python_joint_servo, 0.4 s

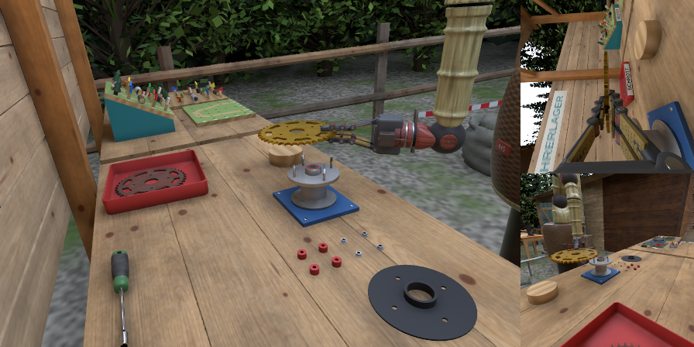R joints -11 24 83 71 24 -90 -90, 644 7 147, 98 -22 1, 1 0 -100, 6. Torso joints 389. Base. Camera 715 882 435, 12 -90 -41, -99 -10 -8
arm.servo_j([-0.195, 0.420, 1.453, 1.242, 0.417, -1.563, -1.574])
arm.gripper.move(0.006)
torso.move(0.389)
base.move(0.000, 0.000, 0.000)

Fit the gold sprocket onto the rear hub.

arm.servo_j([-0.455, 0.449, 1.429, 1.213, 0.726, -1.561, -1.596])
arm.gripper.move(0.000)
